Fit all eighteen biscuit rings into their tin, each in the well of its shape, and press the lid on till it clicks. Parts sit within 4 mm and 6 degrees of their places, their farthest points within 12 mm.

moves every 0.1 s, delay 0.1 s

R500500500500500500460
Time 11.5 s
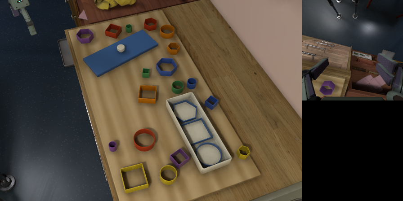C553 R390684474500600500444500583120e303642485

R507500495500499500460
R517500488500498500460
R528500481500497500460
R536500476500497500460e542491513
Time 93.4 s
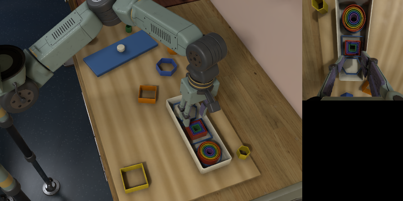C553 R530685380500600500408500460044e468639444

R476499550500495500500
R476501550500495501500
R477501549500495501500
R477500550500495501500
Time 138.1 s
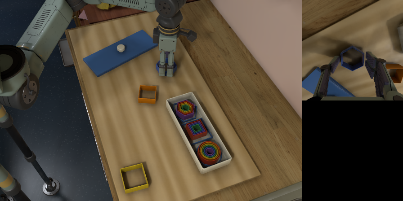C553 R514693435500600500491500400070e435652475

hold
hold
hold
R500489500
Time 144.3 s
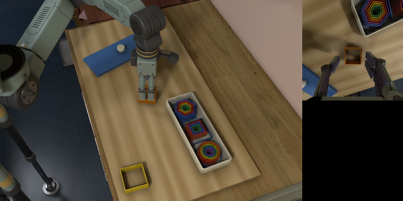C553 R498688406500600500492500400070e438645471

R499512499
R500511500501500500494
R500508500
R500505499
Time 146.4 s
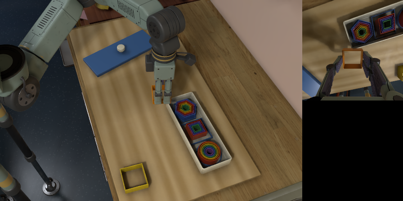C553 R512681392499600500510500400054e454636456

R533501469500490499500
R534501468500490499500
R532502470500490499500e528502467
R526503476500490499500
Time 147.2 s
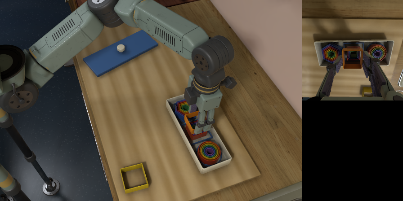C553 R533682372499600500535501406054e472636436

R500503500
R500503500
R500503500
hold
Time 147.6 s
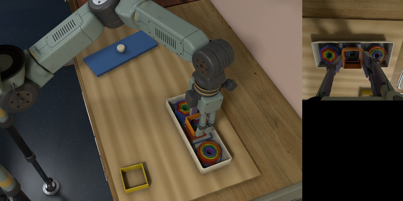C553 R534684372500600500536500407054e472637436

hold
hold
R500502500500499500500
R500504501
R500506501
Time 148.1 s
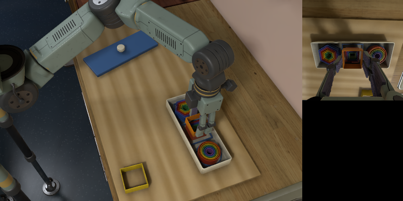C553 R534685372500600500536500407054e472637436

R500509500
R500512500
R500514500
R500511500
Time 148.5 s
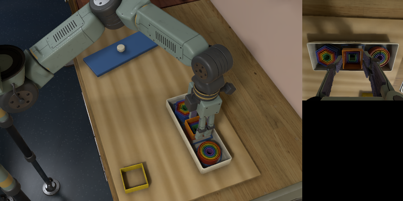C553 R534689372500600500536500407054e472638437

R500507500500500500510
R500503500500500500504
hold
hold
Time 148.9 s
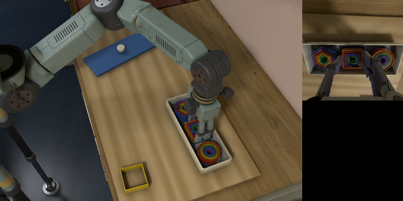C553 R534692372500600500536500407058e473640437

hold
hold
R500491500
R499483499
R493484494
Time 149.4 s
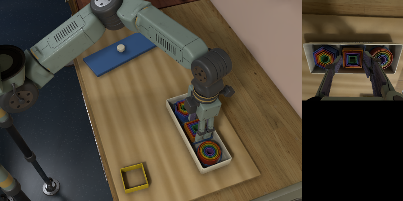C553 R534690372500600500536500407058e472639437

R486490488500501500521e500500500
R475493479500502500500e500501500
R466496472500502500500e503504499
R461497468500502500500e506507496
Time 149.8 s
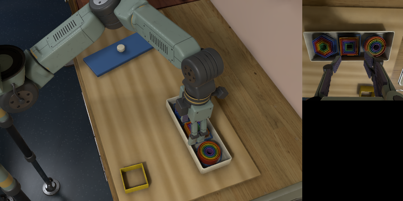C553 R526685365500600500535500406068e472638436

R461499468500502501500e506503493
R461501467500502501500
R462500467499502501500
R462500468499502501500e508503486
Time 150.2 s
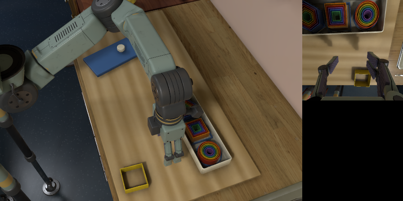C553 R509685351501600501532500405079e474638434

R462500469500502501500e513510483
R466502472500502500500e511505482
R471503476500502500500
R482504485500502501500
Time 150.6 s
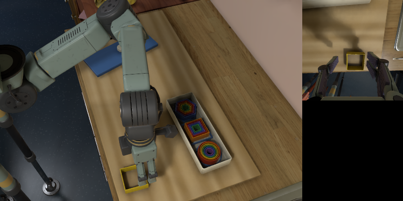C553 R493685338501600500529500404079e478639427

R491506493
R497506497
R499504499
R500502500
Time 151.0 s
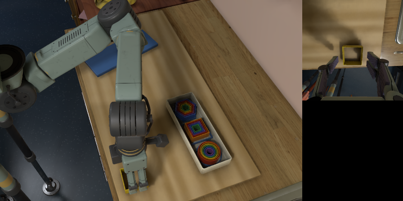C553 R489688335500600501528501404079e479639423

hold
hold
hold
R500504500
R500508501
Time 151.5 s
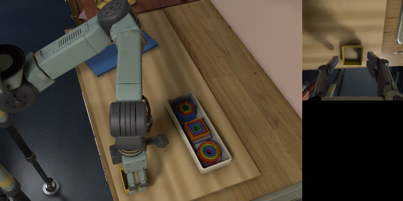C553 R489688335500600500528500404079e479639424

R500510501
R500510500500500500494
R500508500
R500505500
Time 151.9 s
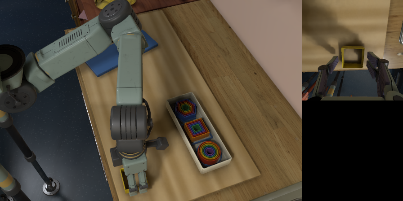C553 R489692335500600500528500404078e480641424

hold
hold
R500500500500500500486
hold
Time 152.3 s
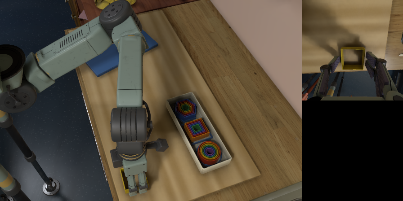C553 R489693335500600500528500404073e480641424

hold
hold
hold
R500500500500500500496
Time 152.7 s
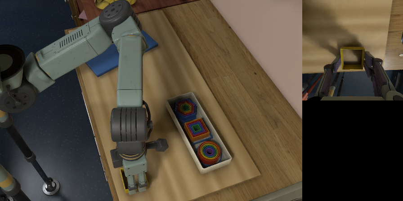C553 R489693335500600500528500404062e480641424

hold
hold
R500489500
R501479500
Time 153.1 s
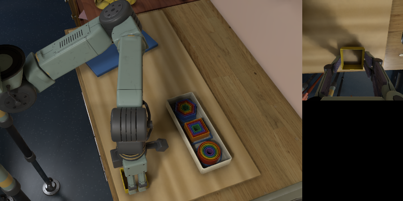C553 R489691335500600500528500404062e480641424

R506474505
R513475511500499500500
R526482521500498500500
R536491529500498500500e496507517
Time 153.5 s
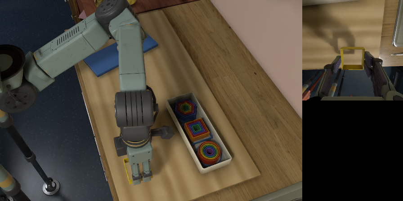C553 R493682338500600500528500404062e478637425

R541498534500498500500e497511518
R542500534500498499500e496509516
R541501534500498499500
R540501533500498499500
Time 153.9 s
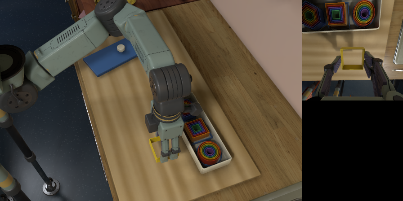C553 R511681353500600499531500405062e476641432

R540501533501498499500
R540501533501498500500
R534503528501498500500
R524505520500498499500
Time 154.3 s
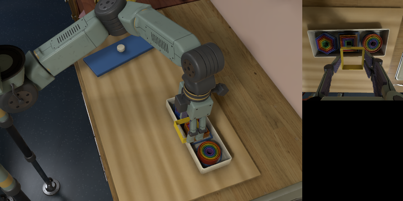C553 R529681367499600500534500406062e475644436

R514505511
R507504505500499499500
R503504501
R500503500
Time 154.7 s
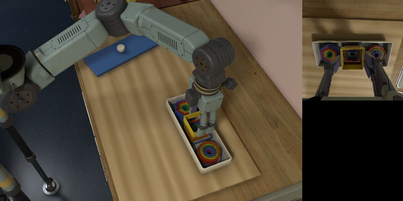C553 R534683372500600500536500407062e475645437

R499503500
R500502500
hold
hold
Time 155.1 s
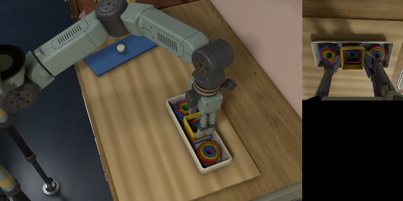C553 R534684372500600500536500407062e475646437

hold
R500502500
R500504500
R500507500
R500509500
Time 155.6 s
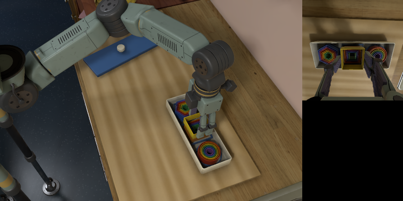C553 R534685372500600500536500407062e476646437

R500512500
R500514500
R500511500
R500507500500500500510
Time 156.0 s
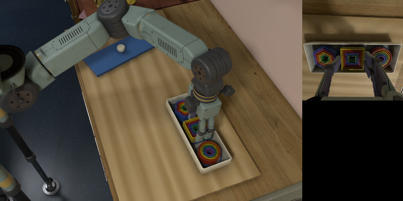C553 R534691372500600500536500407062e476648438

R500504500500500500504
hold
hold
hold
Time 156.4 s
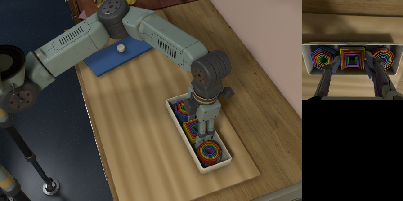C553 R534692372500600500536500407066e476649439

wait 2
R500490500
R499481501500501500500
R494478507500506500500
R489480515500510500479e492496511
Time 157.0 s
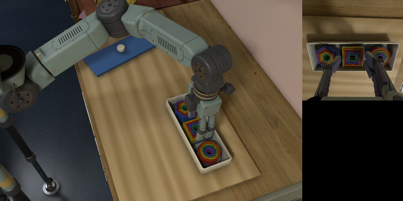C553 R534687372500600500535500406066e476647438

R481487527500513500500
R474493537500514500500
R470497543500514500500e467497538
R470499541500514501500e464494535
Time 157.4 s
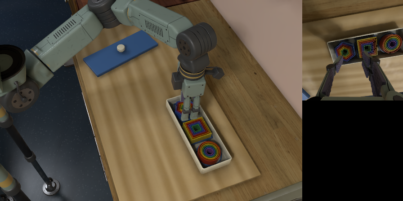C553 R524682385501600500515499401050e468647448

R470500541501514501500e464499533
R470500542500515501500e463504532
R470501543500515501500e457497529
R470500542500514501500e457498526
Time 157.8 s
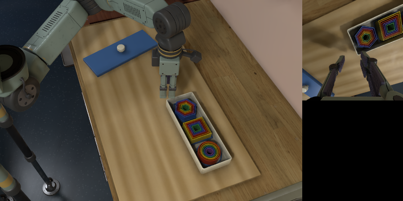C553 R511682403501600499493500400045e452646463

R470500541501514501500e456499523
R470501542500514501500e453498520
R471500541500514501500e455501517
R471499541500514500500e453498513
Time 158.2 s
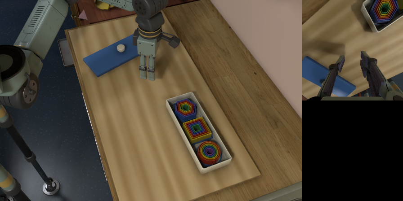C553 R498682422500600500473500404045e432645474

R471500541500514500500e451499511
R469500542501515501500e449497507
R470500542501515501500e453500504
R471500541500514501500e452498501
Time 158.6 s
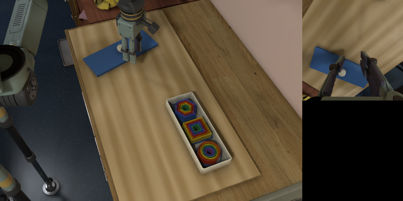C553 R485682440500600500452500412045e410645479

R474502537500514500500e460502500
R479503530500514500500e469501498
R486505520500511501500e479498497
R493505510501506501500e488496497
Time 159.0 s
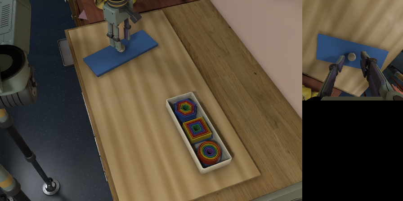C553 R475683454500600499435500424045e392646479

R498505503501503500500e495499499
R499504501
hold
R500501500
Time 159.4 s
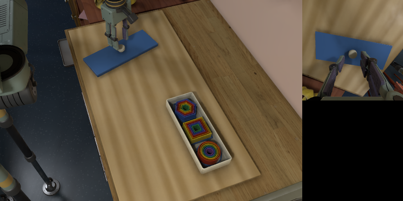C553 R474685456500600500432500427045e389646478

hold
hold
R502507498
R503514497
R503517498500501500500
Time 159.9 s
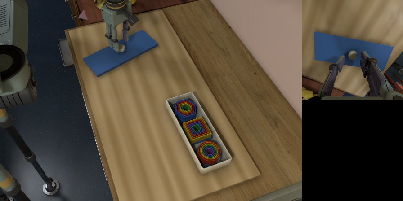C553 R474687455500600500432500427045e389646479

R501516500500501500494
R500511500500500500500
R500505500
R500502500
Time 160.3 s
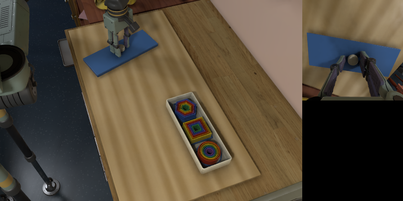C553 R475693455500600500432500427039e389649480

hold
hold
R500500500500500500480
hold
hold
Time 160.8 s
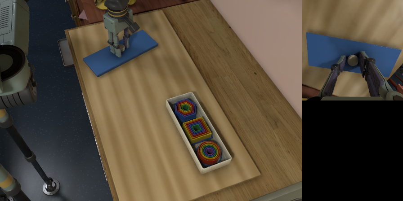C553 R475693455500600500432500427038e389649480

hold
hold
hold
R500500500500500500492
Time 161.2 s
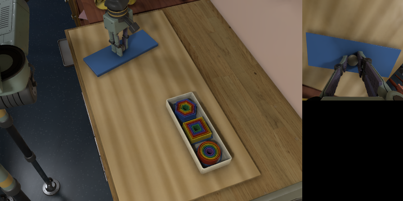C553 R475693455500600500432500427026e389649480

hold
hold
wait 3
R500489500
R501478499500499500500
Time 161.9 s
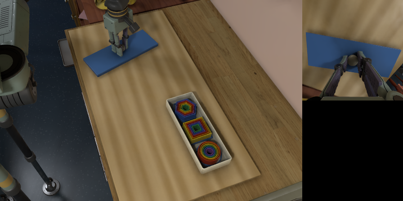C553 R475693455500600500432500427026e389649480

R504474494500494500500
R509476486500489500500
R519482474500486500500
R527489463500484500500
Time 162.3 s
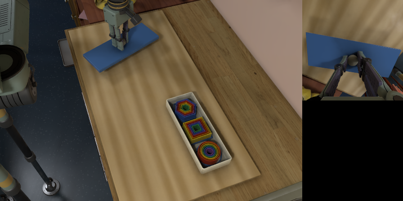C553 R476683452500600500438500421026e392643478

R530496458500483500500e541484493
R529499458500483500500e544496496
R530500457499483499500e549504497
R530500458500483499500e548502493
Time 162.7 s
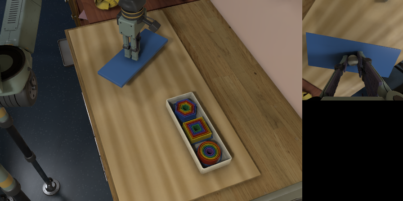C553 R489680435499600500460500408026e410636475

R530500458500483499500e549503489
R529500459500483500500e545499485
R530500458499483500500e547499481
R529500459500483499500e544502480
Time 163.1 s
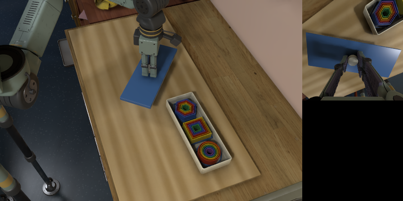C553 R502680416499600500485500401026e431636470

R529500458500483499500e542500476
R529500459500483499500e543504474
R530499459500483499500e541504471
R530500459500484499500
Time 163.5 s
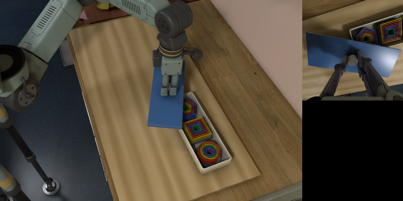C553 R515680398499600500511500401026e451637459

R530500458500483499500
R529499459500483499500e532501464
R524499466499483499500e528509471
R518501475499484499500e519507478
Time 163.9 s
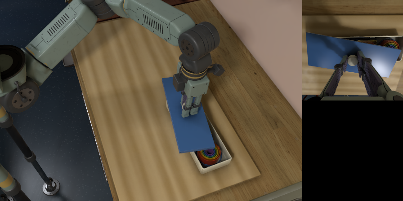C553 R529680378499600500539501408026e470638440

R511502486500489499500
R505503494500494500500
R502504499
R500503500
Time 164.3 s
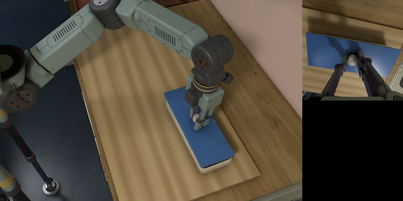C553 R533682372500600500552500415026e473638436

R500502500
R500502500
hold
hold
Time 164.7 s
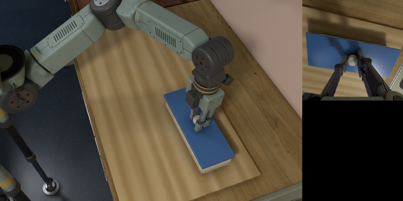C553 R533683372500600500552500415026e473639436

hold
hold
R499501500500500498500
R499503500499500496500
R499504501
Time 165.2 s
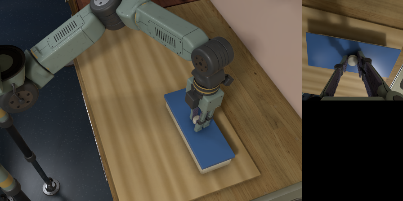C553 R533683372501600500552500414026e472639437

R500505500
R501503498
R501501496
R500500497501500500500
